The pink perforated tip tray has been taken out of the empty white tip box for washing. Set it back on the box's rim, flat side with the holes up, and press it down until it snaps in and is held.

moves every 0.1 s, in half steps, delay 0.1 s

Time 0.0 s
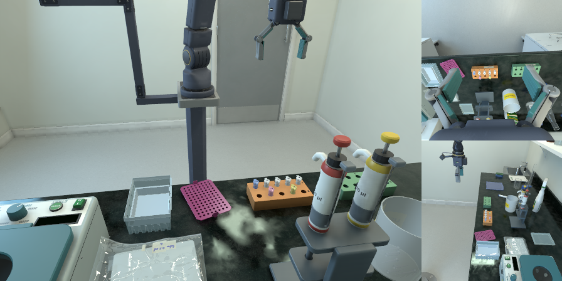C529 R543531414500600500599500514096e499465474

hold
R493504493
R480510480500496500500
R463522464500494500500
R449532449500492500500
R440538441500490500500
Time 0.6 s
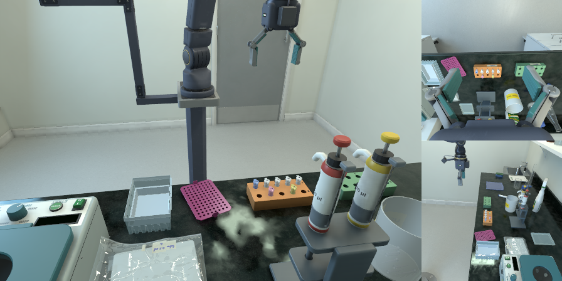C529 R536536407500600501598500518096e499466470

R436540437500490500500
R437544438499490501500
R439546440497490500500
R440550441499490499500
R441552442500490500500
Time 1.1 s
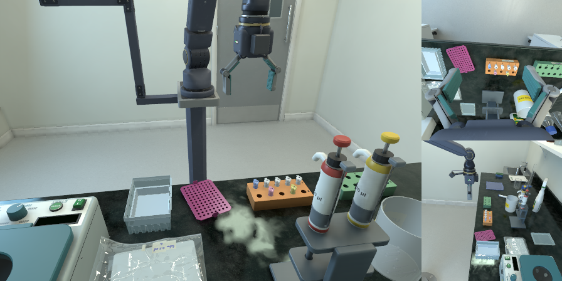C529 R520547391500600500596500527096e499469461

R443556444499490501500
R444560445499490501500
R446564449499490501500
R451568453497490500500
R456572456497490500500
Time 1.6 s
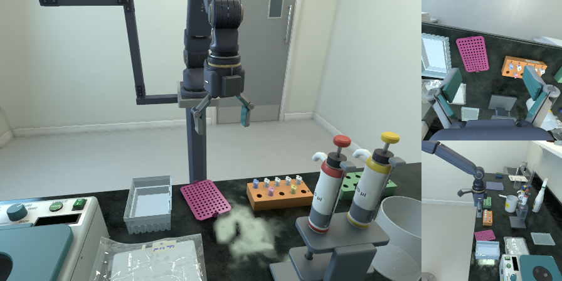C529 R505564376500600501593500536096e497476446

R459576458500492500500
R466576467500492500500
R474568475
R483552483497498500500
R491536489
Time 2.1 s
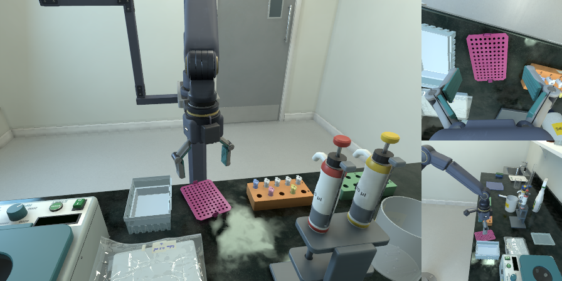C529 R496585367500600500590500543096e493489430

R494520495
hold
R500502500
R501500501
hold
hold
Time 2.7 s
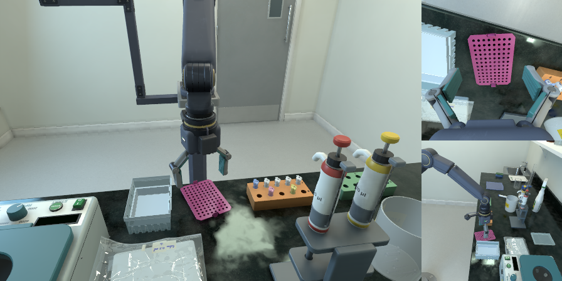C529 R495587366500600500590500543096e493490429

R500510500
R501524499
R501538499
R501542499
R500536500
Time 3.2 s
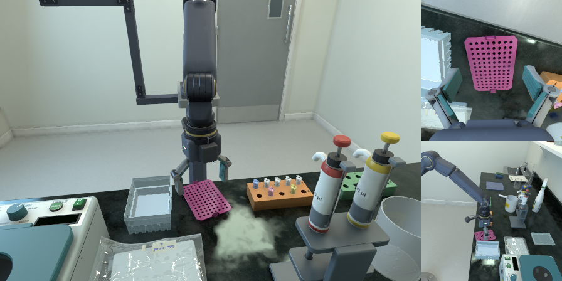C529 R495593366500600500591500543096e493493427

R500524500
R500514500
R500508500
R500504500
hold
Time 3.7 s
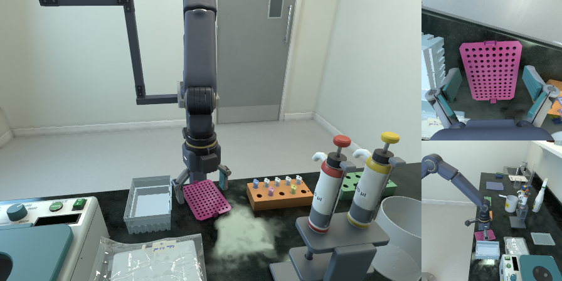C529 R495598366500600500591500542096e493496425

R500500500500500500483
hold
hold
hold
hold
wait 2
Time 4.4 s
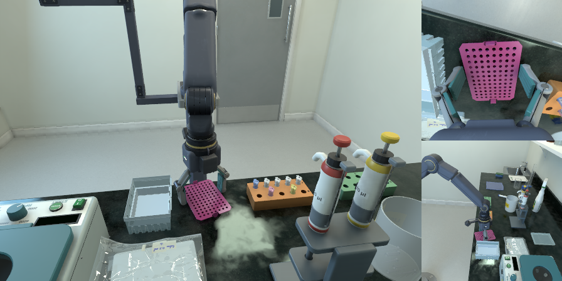C529 R495599366500600500591500542082e493496425

hold
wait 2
R500484500
R500462500
R499436499500506500500
R491418498501512501500
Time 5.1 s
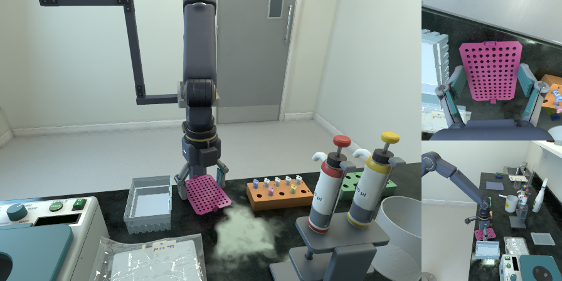C529 R495591366500600499591500541082e493492428

R467420492501516501500
R443438486500522500500
R421466480501524499500
R411492477500522500500
R418508478500520500500
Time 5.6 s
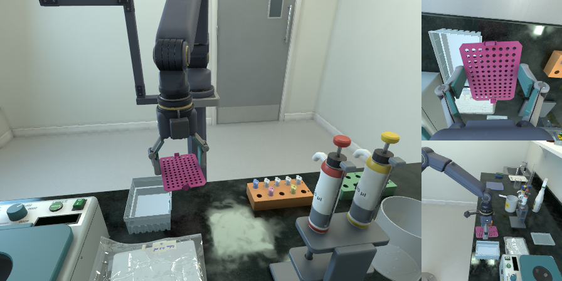C529 R481577362500600500597500524082e489489430

R432510483500516500500
R451510489499510501500
R470510492499506501500
R488506495
hold
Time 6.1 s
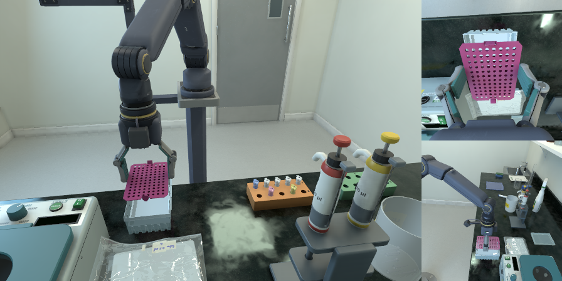C529 R467579358500600500599500514082e482494426

R500500500
hold
R500502500
R500518500
R500532500
R500536500
R501530501
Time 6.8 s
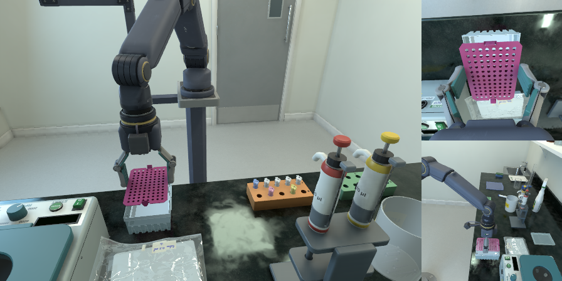C529 R467583358500600500599500514082e481496425

R500520500
R501510499
hold
hold
hold
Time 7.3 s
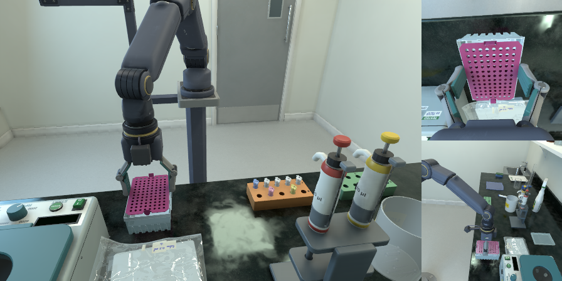C529 R467588358500600500599500514082e481498424

R500500500500500500510
hold
hold
hold
hold
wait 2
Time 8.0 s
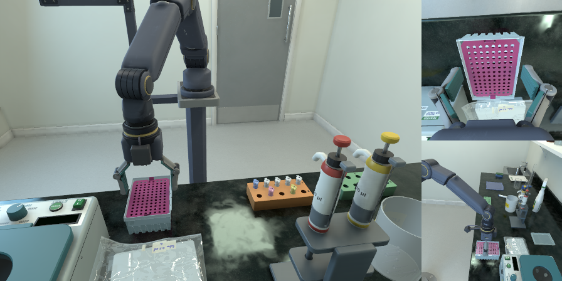C529 R467588358500600500599500514092e481498424

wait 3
R500486500500500500460
R500476497500500500460
R500478494500500500460
R500488494
R501494493500500500460
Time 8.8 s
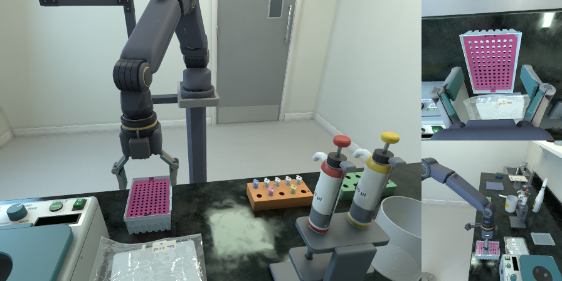C529 R467584357500600500599500514088e481496424

R501498493500500500460
R501500493500500500460
R501502493500500500460
R503504494500500500460
R501506496500500500460
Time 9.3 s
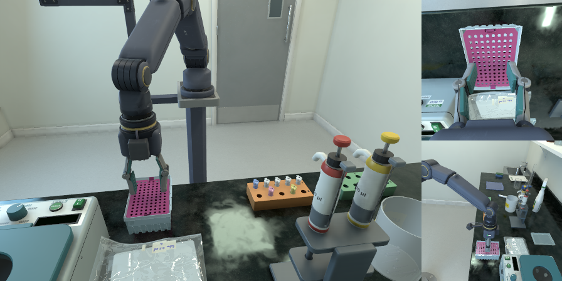C529 R468584355500600500599500514045e481498423

R501508499500500500460
R500510500
R500512500
R500512500
R500514500
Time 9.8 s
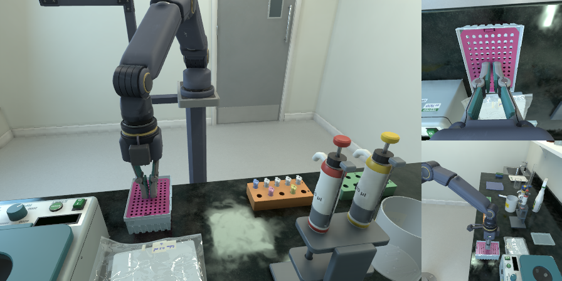C529 R468586355500600500599500514000e481499422

R500514500
R500514500
R499520501
R499524501
R499528501
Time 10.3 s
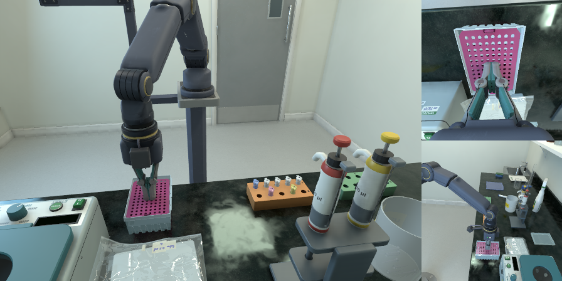C529 R468588355500600500599500514000e481500422

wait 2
R499512501
R499498501500500500540
R499484501500500500540
R500472500500500500540
R500458500500500500540
